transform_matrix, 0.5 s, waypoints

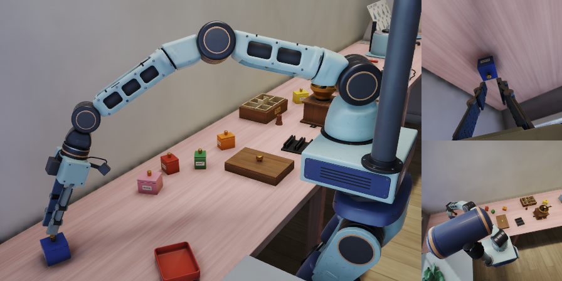R 592 538 881, 20 41 -89, -90 43 0, 30. Base. Camera -217 1052 1504, 49 -76 -43, -85 -53 -3
matrix: -0.380 -0.904 0.196 0.592 -0.807 0.427 0.407 0.538 -0.452 -0.004 -0.892 0.881; gripper: 0.030
base: 0.000 0.000 0.000

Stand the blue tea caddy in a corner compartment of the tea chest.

matrix: -0.379 -0.904 0.196 0.597 -0.807 0.427 0.407 0.536 -0.452 -0.004 -0.892 0.859
